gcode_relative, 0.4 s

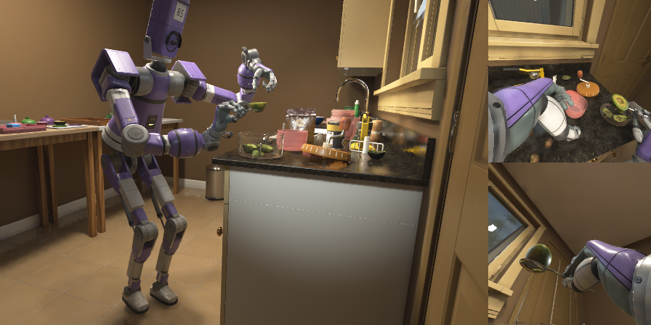R 591 -6 1060, 99 -8 13, -14 -21 97, 0, tips 15 38 125, 21 51 126, 5 52 125, -13 51 122. L 487 252 1154, 21 -58 -79, -94 -33 0, 44, tips 15 -17 124, 24 -77 126, 6 -76 125, -10 -40 66. Base. Camera 1327 -893 1099, -62 76 -19, 77 63 4

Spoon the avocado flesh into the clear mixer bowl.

T2 G91 G1 X0.0 Y0.0 Z0.0 A0.0 B0.0 C0.0 S43.6
M100 (base) 13.6 -29.3 0.7
